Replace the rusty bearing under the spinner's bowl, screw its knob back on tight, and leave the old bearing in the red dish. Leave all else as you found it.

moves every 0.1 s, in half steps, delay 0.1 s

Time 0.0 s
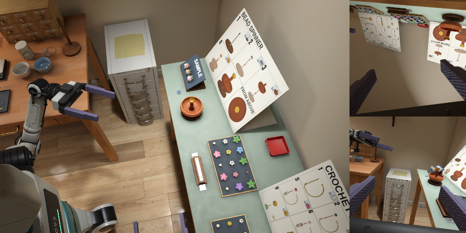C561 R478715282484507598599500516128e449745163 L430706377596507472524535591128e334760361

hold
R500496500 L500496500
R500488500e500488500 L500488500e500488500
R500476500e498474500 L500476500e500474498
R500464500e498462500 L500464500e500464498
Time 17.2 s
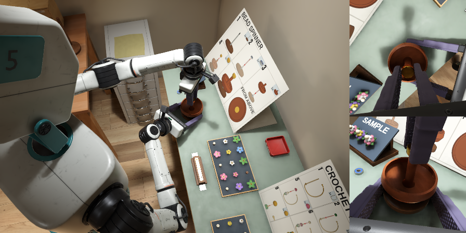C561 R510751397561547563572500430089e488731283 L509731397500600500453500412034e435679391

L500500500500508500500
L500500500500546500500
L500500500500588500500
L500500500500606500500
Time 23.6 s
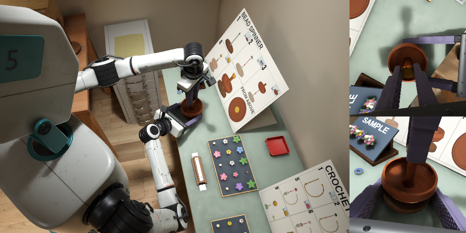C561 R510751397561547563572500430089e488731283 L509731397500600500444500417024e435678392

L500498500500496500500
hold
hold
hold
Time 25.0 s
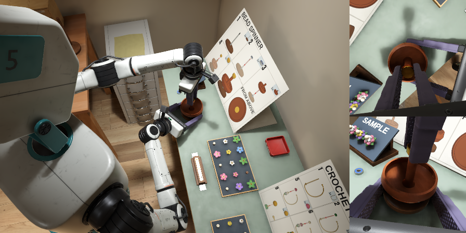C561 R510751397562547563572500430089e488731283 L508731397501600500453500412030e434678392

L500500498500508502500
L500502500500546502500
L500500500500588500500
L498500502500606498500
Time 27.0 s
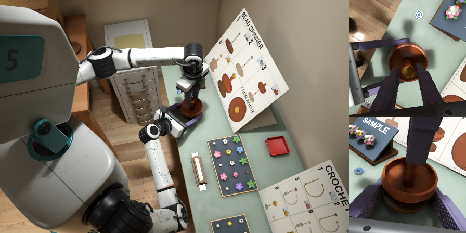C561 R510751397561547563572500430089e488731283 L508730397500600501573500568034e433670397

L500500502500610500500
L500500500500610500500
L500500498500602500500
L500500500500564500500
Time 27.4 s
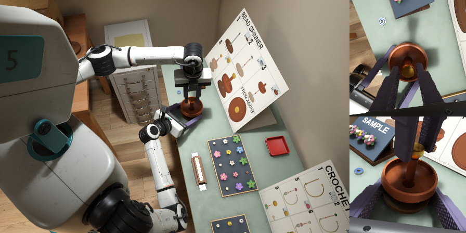C561 R510751397561547563572500430089e488731283 L508730397500600500600500492034e433668397

hold
hold
L500500498500500500500
L500500498500500500466
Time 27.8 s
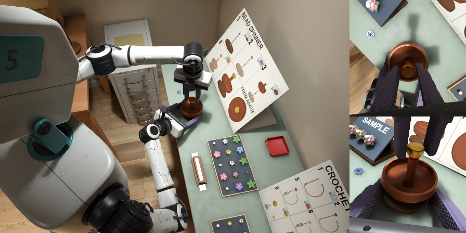C561 R510751397561547563572500430089e488731283 L508730397500600500593500464034e433667398

hold
hold
hold
L500500500500492500500
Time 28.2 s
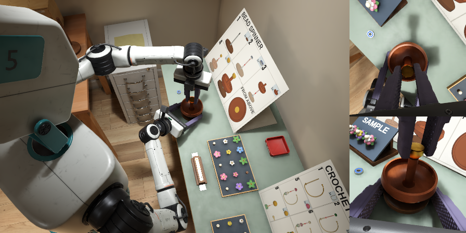C561 R510751397561547563572500430089e488731283 L508730396500600500593500464024e433667398

L500500500500454500500
L500500500500412500500
L500500500500394500500e503514494
L500500500500390500500
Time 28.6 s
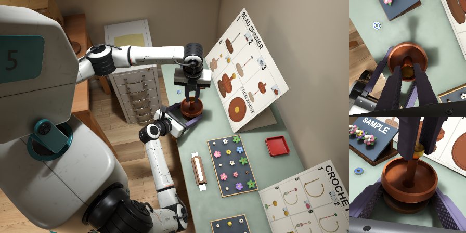C561 R510751397561547563572500430089e488731283 L508730396500600501600500508024e433669397

L500500500500390500500
L498500500500390500500
L498500500498390500500
L498500500498390500500
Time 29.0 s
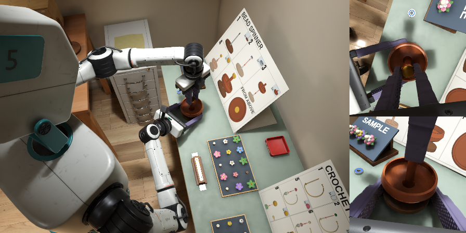C561 R510751397561547563572500430089e488731283 L509730397500600501569499572024e434670396

L498500500500390502500
L498500500500390502500
L498500500500390500500
L498500500500390500500
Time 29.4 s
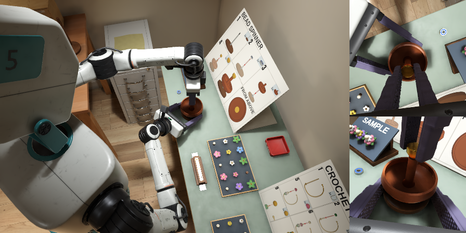C561 R510751397561547563572500430089e488731283 L509730397500600500483500598024e434671396

L498500500498390502500e503512492
L500500498498390502500
L500500498500390500500
L500500498500390500500
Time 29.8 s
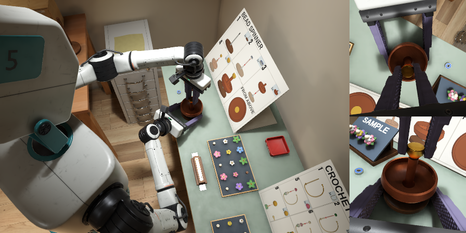C561 R510751397561547563572500430089e488731283 L508730397500600500415500553024e434673395

L500500498500390500500
L500500498500390500500
L500500498500390500500
L500500500500390500500e504514490
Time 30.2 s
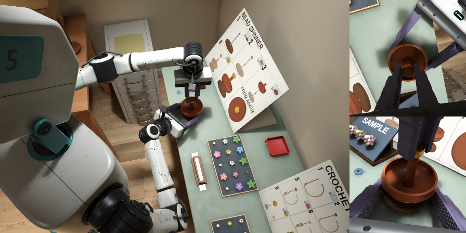C561 R510751397561547563572500430089e488731283 L508730397500600500401500483024e434675394

L500500500500390500500
L500500498500398500500
L500500498500436500500
hold
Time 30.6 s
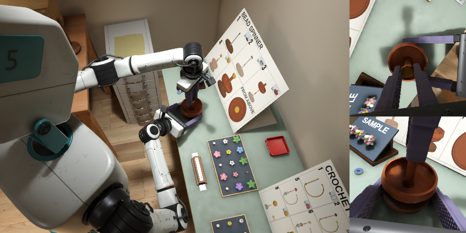C561 R510751397561547563572500430089e488731283 L508730397501600500444501417024e434678393

hold
L500500500498500502500
hold
L500500498500500500500
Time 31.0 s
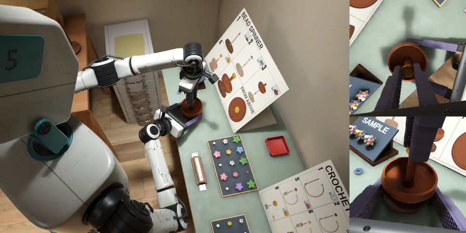C561 R510751397561547563572500430089e488731283 L508730397500600500453500412024e435678392

hold
hold
L500500500498500500510
L500500500498500500509
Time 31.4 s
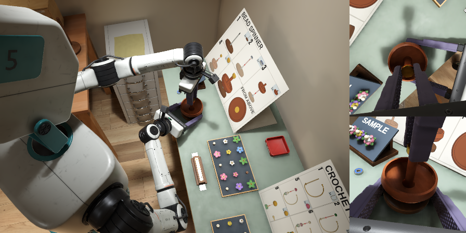C561 R510751397561547563572500430089e488731283 L508730397500600500453500412024e435678392

hold
hold
L500500500500508500500
L500500500500546500500
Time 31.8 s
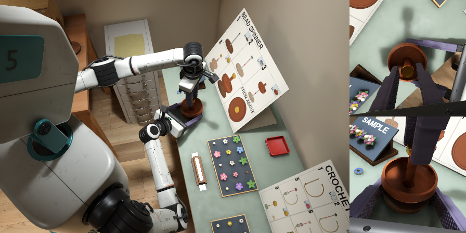C561 R510751397561547563572500430089e488731283 L508730396500600500453500412034e435678393

L500500502500586500500
L500500502500604500500
L500500500500608500500
L500500500500610500500
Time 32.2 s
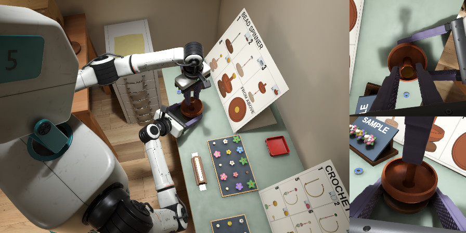C561 R510751397561547563572500430089e488731283 L508730396500600500409500458033e434675394

L500500502500610498500e497498506
L500500502500608498500
L500500500500608500500
L500498500500608500500
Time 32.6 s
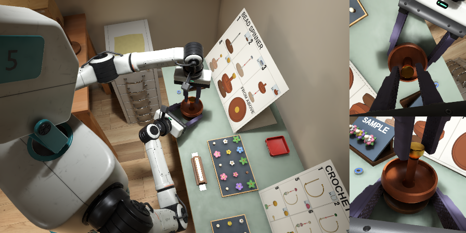C561 R510751397561547563572500430089e488731283 L508730397500600500404500528033e434674395

L500500500500610500500
L500500500500610500500
L500500500500608500500
L500500500500608500500
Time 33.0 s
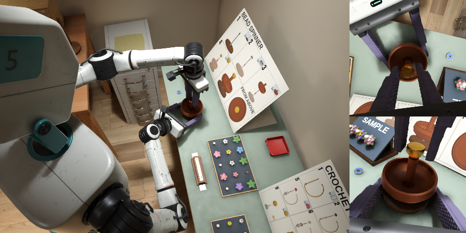C561 R510751397561547563572500430089e488731283 L508730397499600500456500590033e434671396

L500500500498608500500
L500500500498608500500
L500500502500610500500e498500502
L500500500500610500500
